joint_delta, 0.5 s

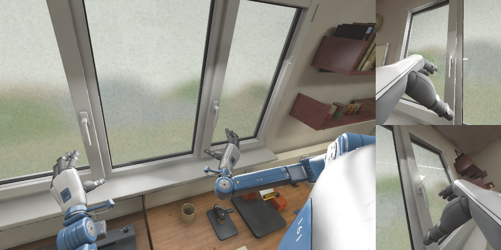R joints -12 53 -29 120 -67 -112 145, 515 -582 1404, 75 -65 -15, -40 -62 67, 136, tips 21 -16 175, 30 149 177, 5 149 178, -18 150 173, -40 147 146. L joints 22 9 -28 88 -142 5 -163, 874 -52 1402, 57 -74 -36, -68 -17 -72, 136, tips 21 16 175, 30 -147 177, 5 -149 178, -17 -150 172, -40 -147 146. Torso joints 850. Camera 274 216 1984, 41 -75 -52, -84 -53 9

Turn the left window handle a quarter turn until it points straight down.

R501500500499500500499499t500500500i500500500m500500500r500500500l500500500 L494509497512504499504500t500500500i500499500m500500500r500500500l500500500
